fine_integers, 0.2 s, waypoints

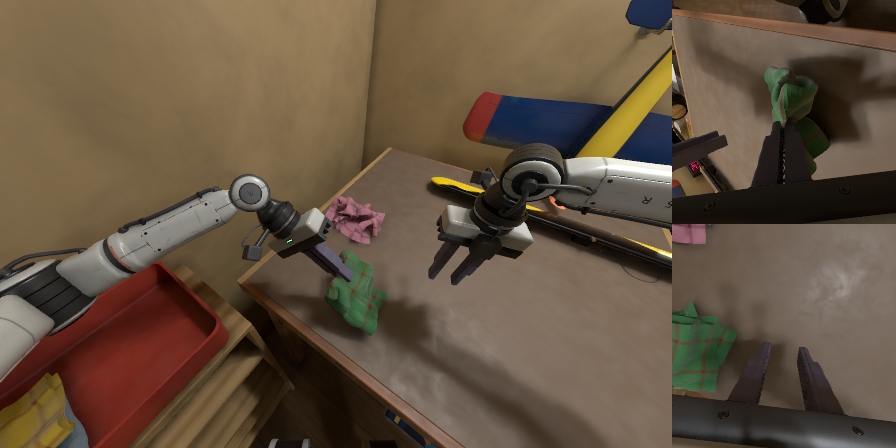R 416 -232 892, 2 9 -100, -25 -96 -10, 37. L 419 -18 884, -17 -65 -74, 19 72 -67, 3. Base. Head 0 45. Camera 151 0 1310, 71 0 -71, 0 -100 0
41571,-23245,89158,-30229,3813,-158,3684,41862,-1845,88439,-3638,-28255,10884,315,0,0,0,24,7856

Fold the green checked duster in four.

42262,-19622,88559,-30401,3831,-193,3684,42556,949,86246,-3628,-28292,10756,0,-3,-3,0,48,7855
